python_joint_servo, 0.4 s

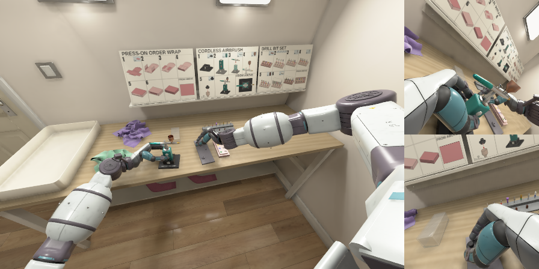R joints 107 69 -114 108 4 -32 150, 760 -333 29, 41 57 -71, 81 -59 -1, 11, tips 21 36 153, 23 80 155, 8 55 92. L joints 62 23 -45 83 108 -45 10, 725 -118 69, -44 -86 -26, -89 45 0, 30, tips 21 -32 153, 30 -82 154, 6 -83 154. Torso joints 445. Camera 207 -42 611, 67 -38 -64, -50 -87 0
right.servo_j([1.867, 1.196, -1.984, 1.888, 0.077, -0.553, 2.619])
right.gripper.move(0.011)
right.move_thumb(0.021, 0.036, 0.153)
right.move_index(0.023, 0.080, 0.155)
right.move_middle(0.008, 0.055, 0.092)
left.servo_j([1.084, 0.403, -0.786, 1.441, 1.880, -0.791, 0.175])
left.gripper.move(0.030)
left.move_thumb(0.021, -0.032, 0.153)
left.move_index(0.030, -0.082, 0.154)
left.move_middle(0.006, -0.083, 0.154)
torso.move(0.445)

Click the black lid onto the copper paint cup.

right.gripper.move(0.006)
right.move_thumb(0.021, 0.041, 0.153)
right.move_index(0.024, 0.075, 0.155)
left.servo_j([1.083, 0.402, -0.784, 1.441, 1.881, -0.791, 0.172])
left.gripper.move(0.015)
left.move_thumb(0.022, -0.059, 0.145)
left.move_index(0.029, -0.064, 0.148)
left.move_middle(0.006, -0.074, 0.151)
